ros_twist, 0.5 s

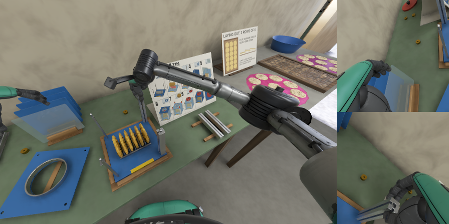R 536 62 197, 6 -4 -100, 90 44 3, 18, tips 15 30 124, 23 64 126, 7 63 125, -10 43 56, -21 39 53. L 457 442 223, 0 0 -100, -86 51 0, 96, tips 15 18 120, 21 -111 121, 4 -112 122, -12 -113 118, -28 -110 98. Base. Head -7 42. Camera 124 -10 544, 67 -9 -74, -12 -99 1

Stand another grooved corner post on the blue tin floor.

right_twist: {linear: {x: 0.000, y: 0.001, z: -0.021}, angular: {x: 0.00, y: 0.02, z: 0.00}}
right_gripper: {position: 0.004}
right_thumb: {thumb_x: -0.002, thumb_y: -0.020, thumb_z: 0.006}
right_index: {index_x: 0.002, index_y: 0.009, index_z: 0.003}
right_middle: {middle_x: 0.001, middle_y: 0.009, middle_z: 0.004}
right_ring: {ring_x: 0.000, ring_y: 0.000, ring_z: 0.000}
right_little: {little_x: -0.001, little_y: -0.002, little_z: 0.001}
left_twist: {linear: {x: 0.000, y: 0.000, z: 0.000}, angular: {x: 0.00, y: 0.00, z: 0.00}}
left_gripper: {position: 0.096}
left_thumb: {thumb_x: 0.000, thumb_y: 0.000, thumb_z: 0.000}
left_index: {index_x: 0.000, index_y: 0.000, index_z: 0.000}
left_middle: {middle_x: 0.000, middle_y: 0.000, middle_z: 0.000}
left_ring: {ring_x: 0.000, ring_y: 0.000, ring_z: 0.000}
left_little: {little_x: 0.000, little_y: 0.000, little_z: 0.000}
cmd_vel: {linear: {x: 0.000, y: 0.000}, angular: {z: 0.000}}
head: {pan: 0.00, tilt: 0.00}
